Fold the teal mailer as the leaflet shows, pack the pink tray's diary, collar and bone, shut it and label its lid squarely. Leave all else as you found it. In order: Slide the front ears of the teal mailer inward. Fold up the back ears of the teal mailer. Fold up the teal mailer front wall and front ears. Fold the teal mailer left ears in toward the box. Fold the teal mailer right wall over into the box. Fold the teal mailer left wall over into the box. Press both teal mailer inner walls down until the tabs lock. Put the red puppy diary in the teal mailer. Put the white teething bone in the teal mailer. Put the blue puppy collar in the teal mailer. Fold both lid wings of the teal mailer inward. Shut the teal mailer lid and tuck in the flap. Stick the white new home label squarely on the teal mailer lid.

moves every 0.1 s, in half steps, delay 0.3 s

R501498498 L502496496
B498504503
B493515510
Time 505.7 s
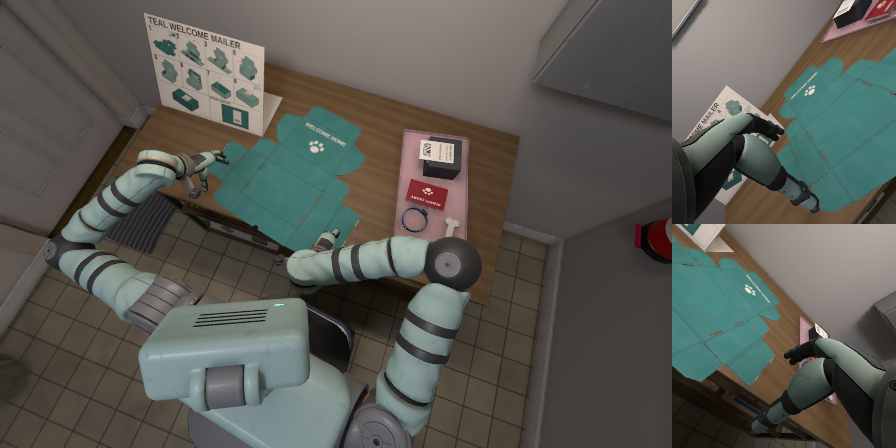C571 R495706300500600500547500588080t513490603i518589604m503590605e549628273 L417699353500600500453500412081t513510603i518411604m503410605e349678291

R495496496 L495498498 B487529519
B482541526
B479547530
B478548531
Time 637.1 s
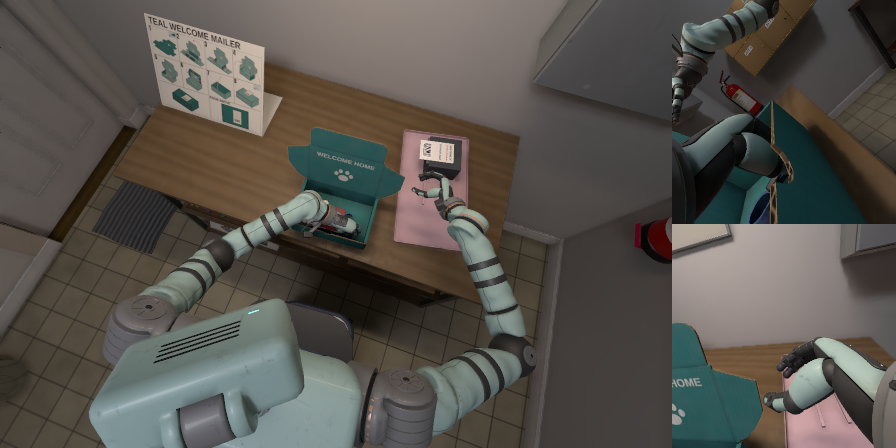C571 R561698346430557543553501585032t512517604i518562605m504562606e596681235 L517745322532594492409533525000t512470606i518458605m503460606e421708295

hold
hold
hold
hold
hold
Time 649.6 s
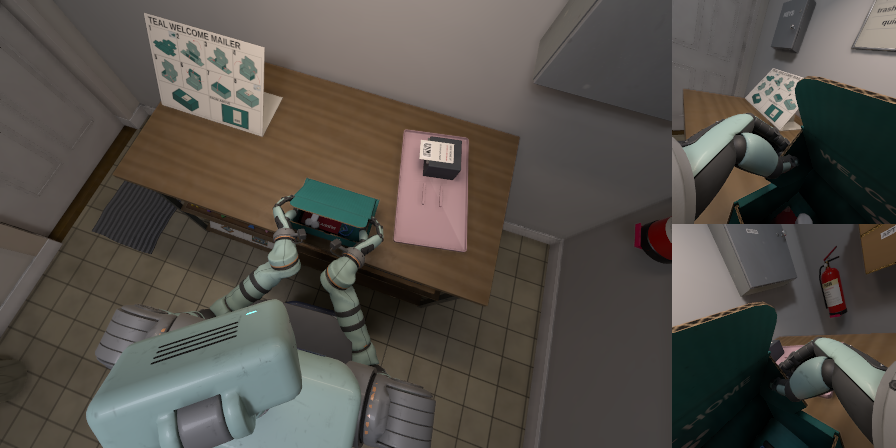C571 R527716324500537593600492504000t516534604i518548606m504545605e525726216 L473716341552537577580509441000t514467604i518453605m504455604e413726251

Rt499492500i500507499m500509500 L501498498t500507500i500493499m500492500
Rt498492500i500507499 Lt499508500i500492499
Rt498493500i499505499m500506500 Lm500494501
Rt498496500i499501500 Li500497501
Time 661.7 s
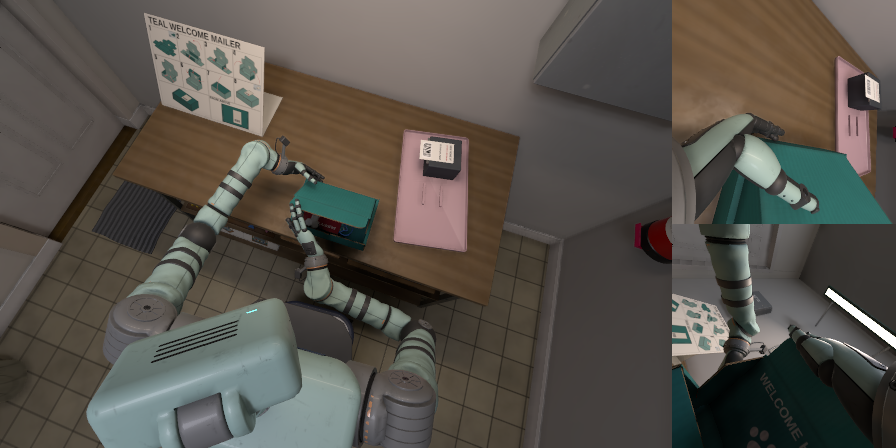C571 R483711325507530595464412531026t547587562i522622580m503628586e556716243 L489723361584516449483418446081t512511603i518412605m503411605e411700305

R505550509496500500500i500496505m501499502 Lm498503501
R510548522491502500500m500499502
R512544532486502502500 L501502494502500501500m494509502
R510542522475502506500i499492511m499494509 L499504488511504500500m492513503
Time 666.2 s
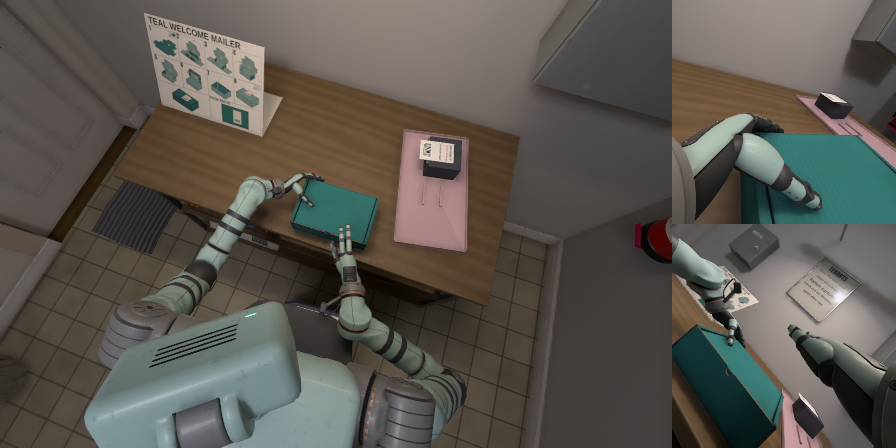C571 R509715301499577564497436577023t547587562i522620582m504626590e570714214 L487732355584544467469489406081t516511602i518411604m503410605e408717283

Rm500500499 Lt493494500
Lt494494500m501500500
Rm500499500
R500498500m500503496
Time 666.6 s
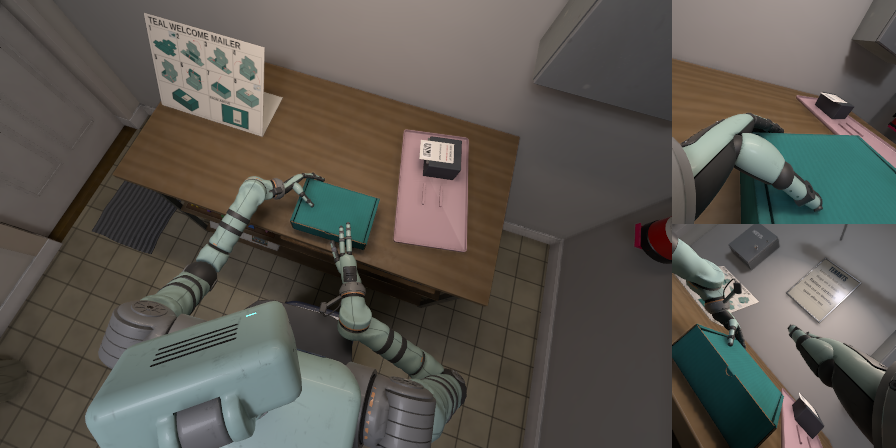C571 R509715301499577564497436577024t547587562i522620582m504628587e570714214 L487732355584544467469489406081t517511602i518411604m503410605e408717283

hold
Lt492495501m499500501
hold
Lm499501500
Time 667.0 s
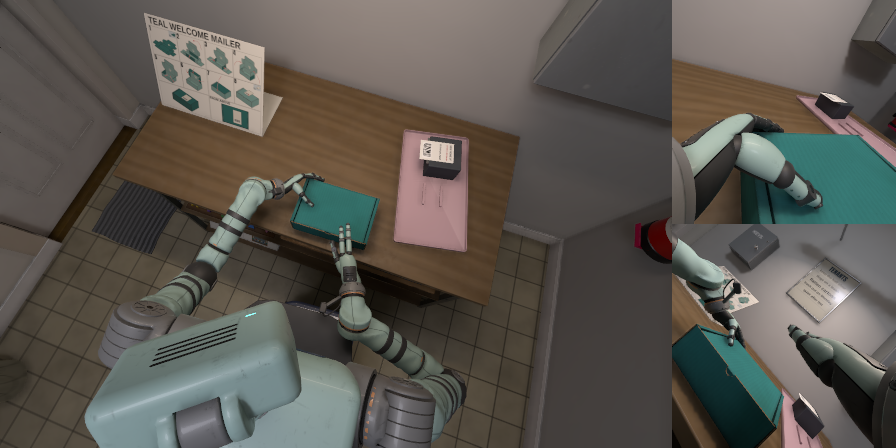C571 R509715301499577564497436577023t547587562i522620582m504624591e570714214 L487732355584544467469490406081t518510602i518411604m504410605e408717283

hold
Lm499501500
hold
Lt493495500
hold
Lm499501500
Lt493495501
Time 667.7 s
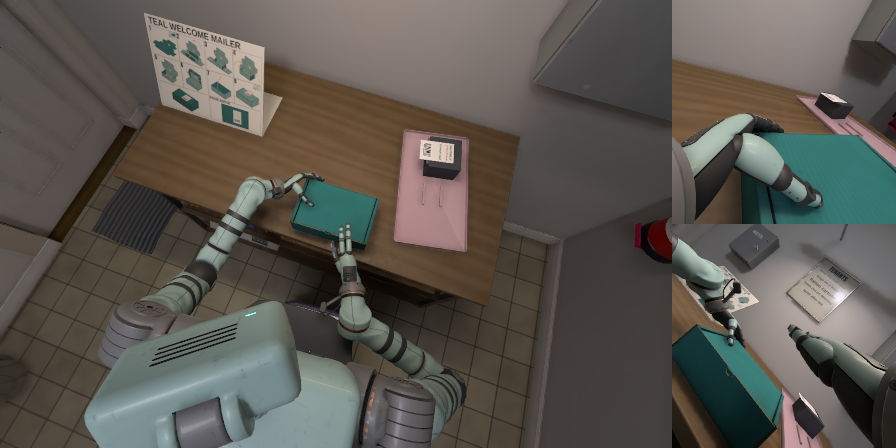C571 R509715301499577564497436577023t547587562i522620582m504626589e570714214 L487732355584544467468490406081t518510602i518411604m504410605e408717283

Lt494496501
Rm500499500 Lt492495501
Rm500503496
Rm500503496
hold
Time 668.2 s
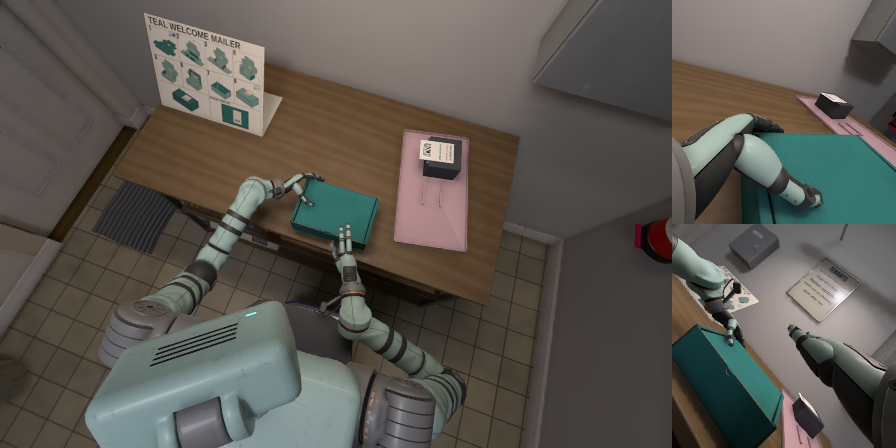C571 R509715301499577564497436577023t547587562i522620582m504626589e570714214 L487732355584544467469490406081t518509602i518411604m503411605e408717283

Lt491495501
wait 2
Lt491495500
Lt490495500
Lm500500499
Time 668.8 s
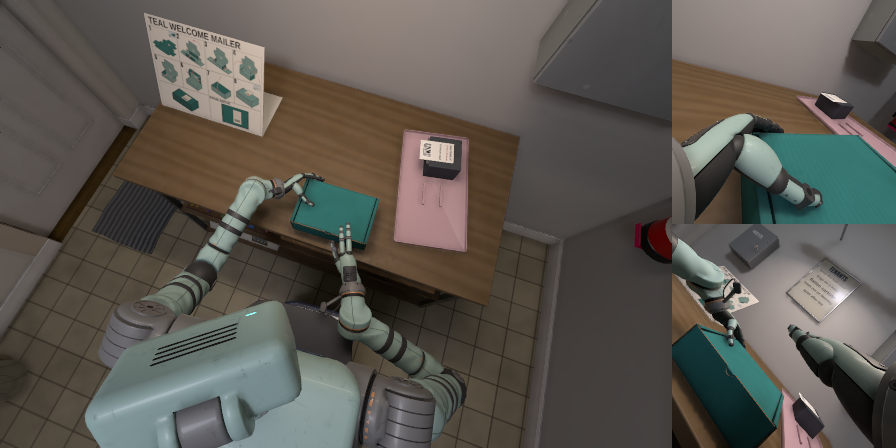C571 R509715301499577564497436577023t547587562i522620582m504626589e570714214 L487732355584544467469490406081t518509603i518411604m503411605e408717283

hold
Lm501500500
hold
Rm500499500
Rm500503496 Lt490495500
Rm500503496 Lt489495500
Lm499500500
hold
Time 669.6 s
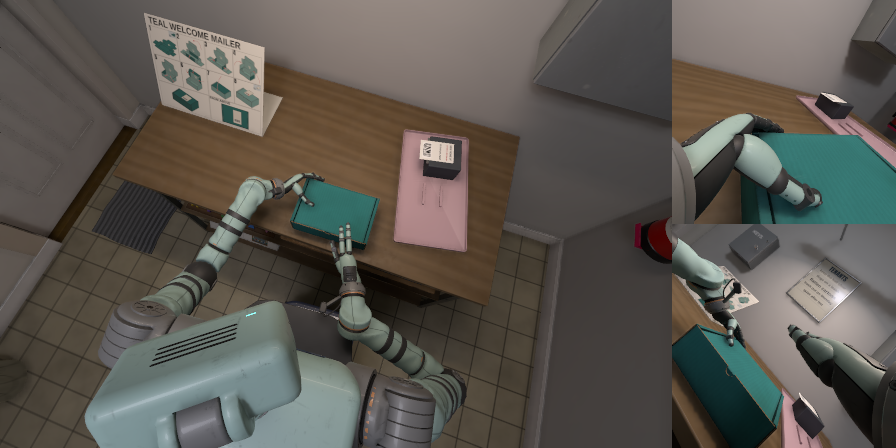C571 R509715301499577564497436577023t547587562i522620582m504625591e570714214 L487732355584544467469489406081t518509603i518411604m504410605e408717283

hold
hold
Lm499500501
hold
Lt488495501
Lm500501500
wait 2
Rm500499500
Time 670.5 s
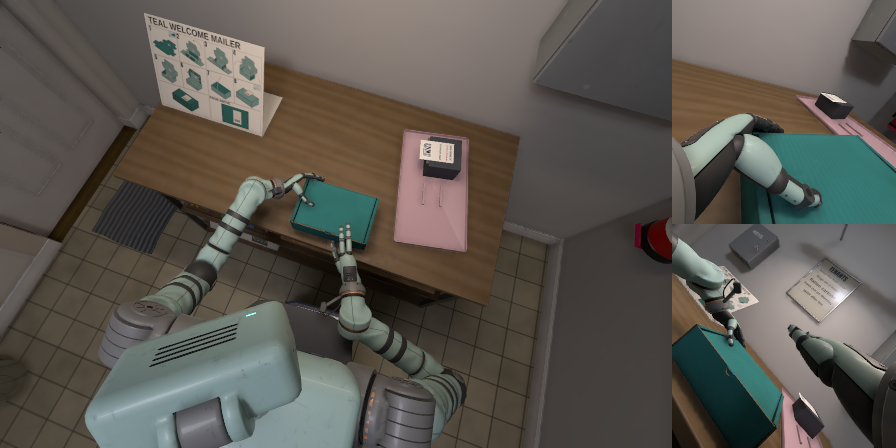C571 R509715301499577564497436577023t547587562i522620582m504626589e570714214 L487732355584544467469489406081t517509603i518411604m503410606e408717283

Rm500503496 Lt488495500
Rm500503496 Lt488495499
hold
hold
Lt490495500
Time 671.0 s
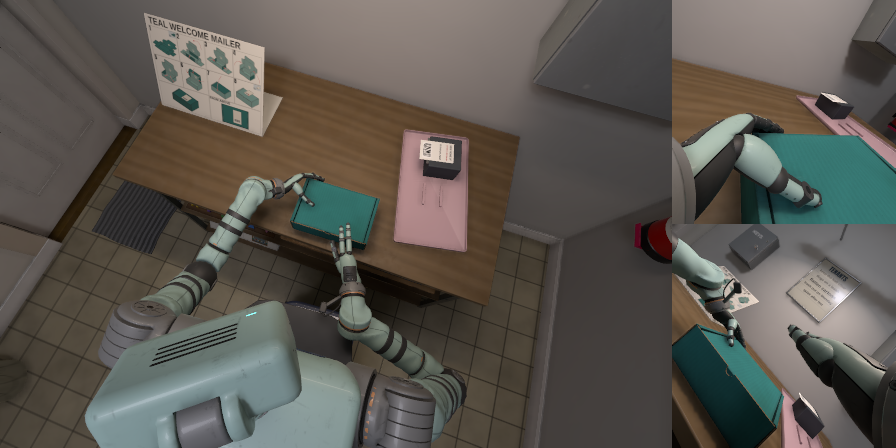C571 R509715301499577564497436577023t547587562i522620582m504625591e570714214 L487732355584544467469489406081t517509603i518411604m503410606e408717283

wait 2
Lt489495500
hold
Lm500500499
hold
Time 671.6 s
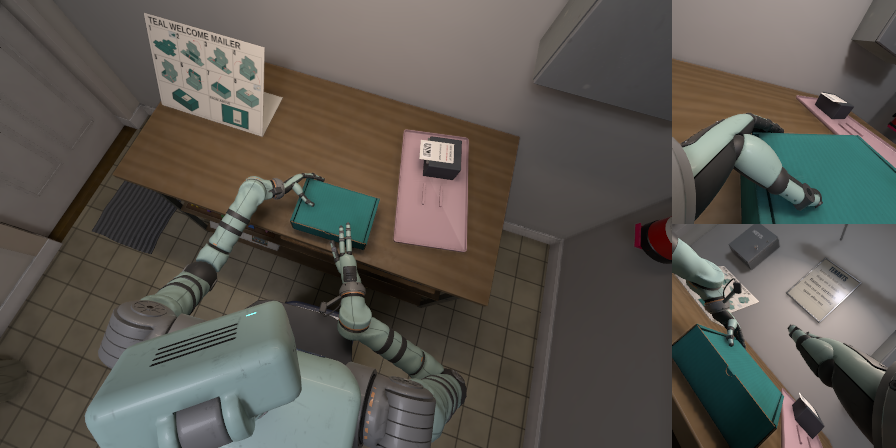C571 R509715301499577564497436577023t547587562i522620582m504626589e570714214 L487732355584544467469489406081t517509603i518411604m503410605e408717283

hold
Rm500499500
Rm500503496
Rm500503496 Lt488495500
Lm500501501
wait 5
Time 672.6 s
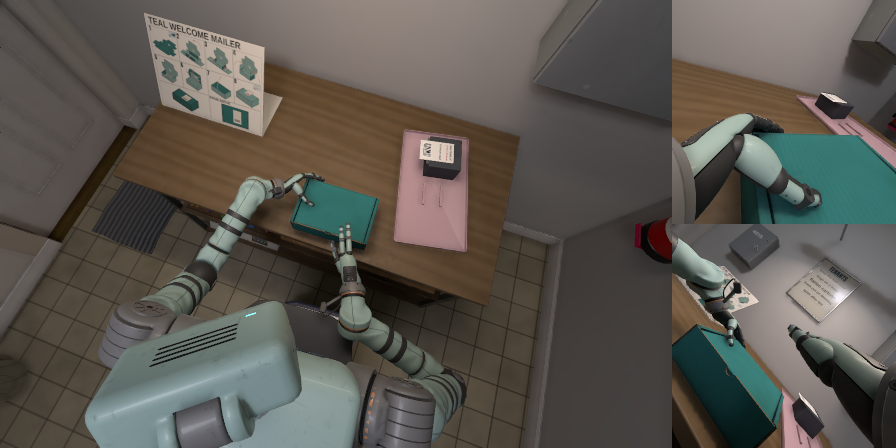C571 R509715301499577564497436577023t547587562i522620582m504626589e570714214 L487732355584544467469489406081t517509603i518411604m503411605e408717283

Lm499500500
Lt488495500
hold
hold
Rm500499500
Rm500503496
Rm500503496 Lt487495500m500499500
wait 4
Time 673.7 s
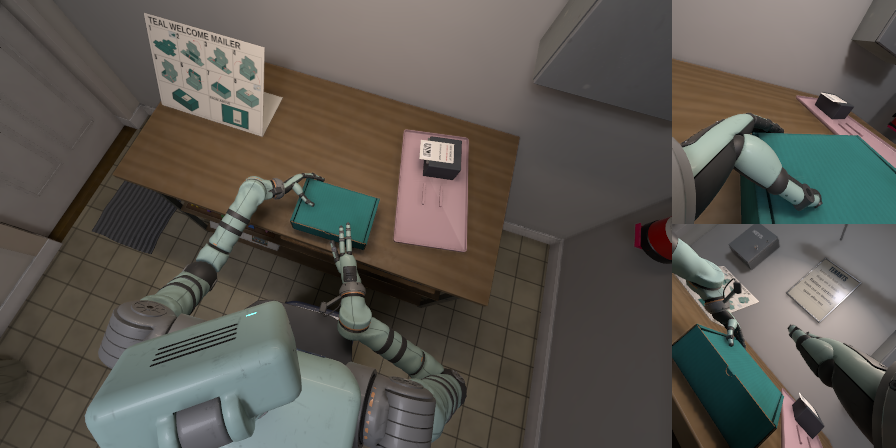C571 R509715301499577564497436577023t547587562i522620582m504626589e570714214 L487732355584544467469489406081t517509603i518411604m503410605e408717283

Lm500501500
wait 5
R528496521491490500500m500499500 L503478499504500500500
R556492540481480498500m500503496 L504454500507500499500t491489503i500507502m500503501
R567488545477476497500m500503496e600404551 L514452502519504497500t500486502i500514501m500509500
R567488541477476497500e595386547 L522460501528508497500t506486501i500516501m500512500
R565486531478476495500e581380534 L522468499533510495500t505491500i500512500m500511500
R564486524479476493500e568376524 L521478498535510496500t503493499i500511500m500512500
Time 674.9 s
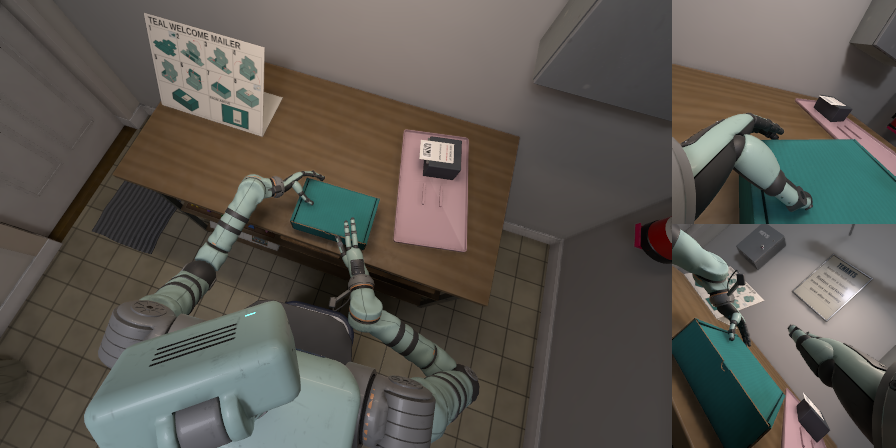C571 R515715305494581558491441580023t547587562i522620582m504625591e579707218 L488728355584544468469491405081t507504603i518412604m503411605e408716284

R562488519481476494500e554376517 L521482498535508496500t501491500i500513500m500512500e512500503
R563488517481476494500 L522484499535508496500t500494500i500512500m500512500e503496508
R563488515480476491500 L522484499535510496500i500505500m500512500
R562488514480476491500 L520484500533510495500t500497500i500503500m500505500
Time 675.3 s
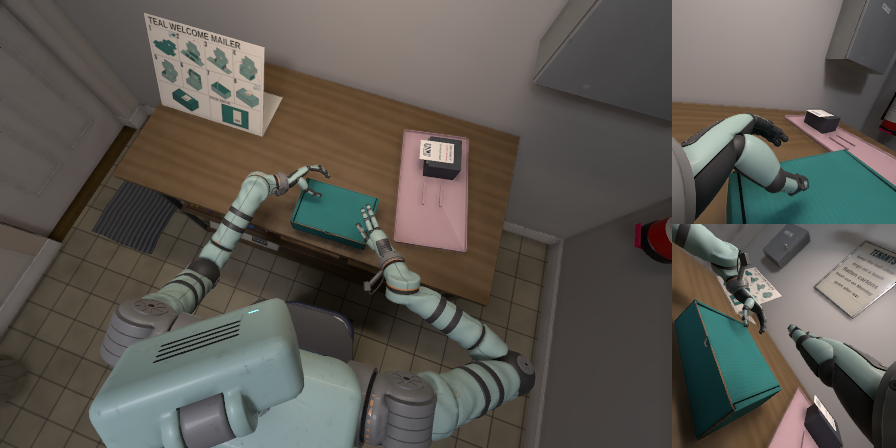C571 R527713312489589544475454585023t547587562i522620582m504626589e597681226 L492722356583549473463511408054t512491605i518427605m503423606e410716284

R559488515481476494500 L520484500533508495500t500497500m500505500e512494508
R557486514483478494500 L521484498532508497500t500496500e505492513
R537486510489486495500 L520484500532508497500t501494499i500505499m500504499e503490517
Rm500499500 L521486498533510495500t500499500i500501500m500501500e508492517
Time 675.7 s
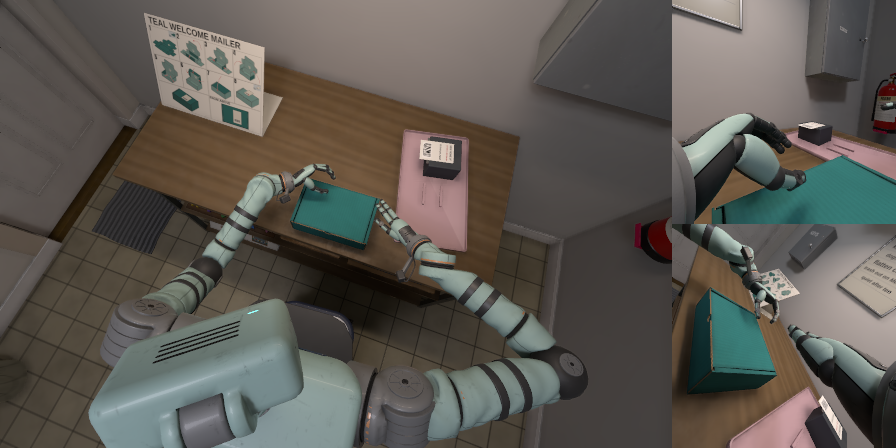C571 R543712316488596527455471584023t547587562i522620582m504626589e604655230 L498719356583553481457538418034t512485605i518439605m503438606e412716285

Rm500503496 L521484498533510495500t500499500e511490516
Rm500503496 L521484498534510498500t500501500m500499500e515490515
L521484498534510498500i500499500e518490514
R496498498 L522484499535508496500i500499500e520490513
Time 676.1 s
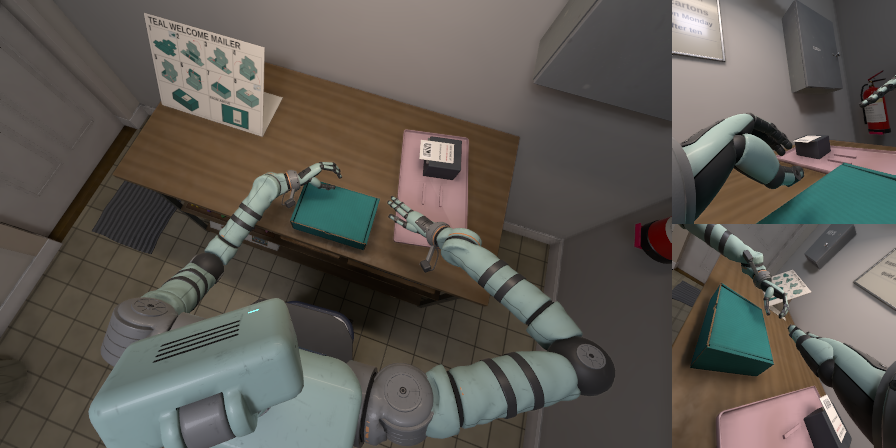C571 R552710318488598518446479581023t547587562i522620582m504626589e603642233 L502716357583554488454556431026t513480604i518442605m503441605e413714288

L522484501535508496500e526490511
L520484500535510496500
L521484498533510495500
L521484498534510498500
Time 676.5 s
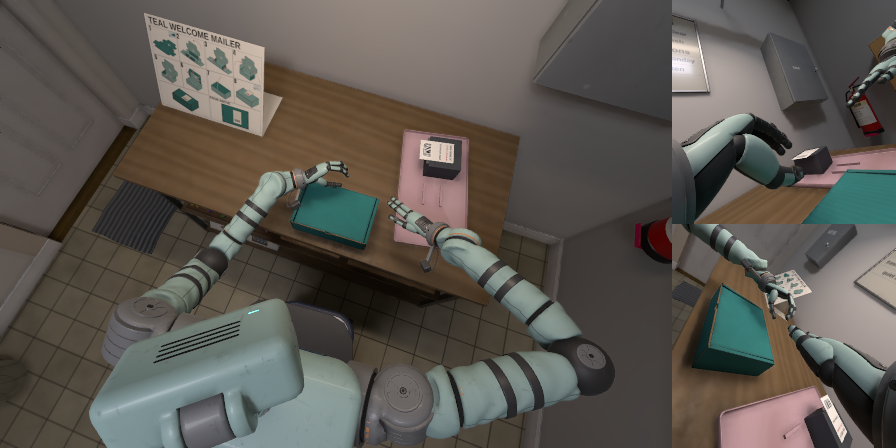C571 R552710318489598517445479581023t547587562i522620582m504626589e603643234 L508713357584554498451574454028t513481604i518441605m503440605e417712291

L520484500534508498500
L522484501533508495500
L521484498535510496500
L521484498534508498500
